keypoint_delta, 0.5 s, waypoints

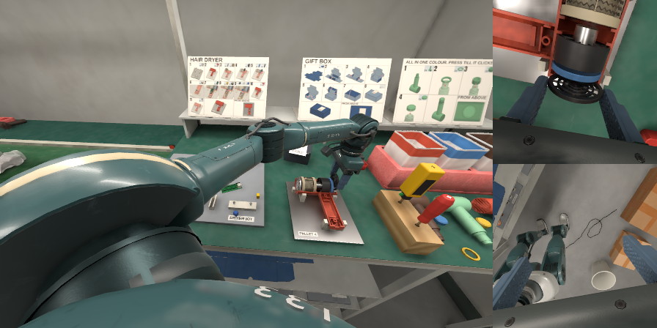R 394 147 -139, 0 100 0, 68 0 -73, 110. L 331 423 435, 0 100 0, 7 0 100, 63. Base. Head 47 39. Camera 521, 0 63 78, 100 0 0

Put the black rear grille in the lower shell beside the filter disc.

R500500500 L500513499499500489497499510 B500500500
